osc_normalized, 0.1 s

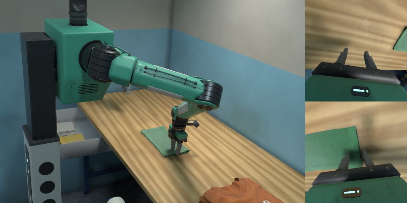R 502 -134 828, 0 8 -100, -4 -100 -8, 42. L 479 428 943, 0 -14 -99, -1 -99 14, 52. Base. Camera -367 -1408 1696, 46 81 -37, 88 -47 6

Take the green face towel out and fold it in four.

[0.002, 0.000, -0.035, 0.000, 0.000, 0.000, 0.23, 0.000, 0.000, 0.000, 0.000, 0.000, 0.000, 0.06, 0.000, 0.000, 0.000]
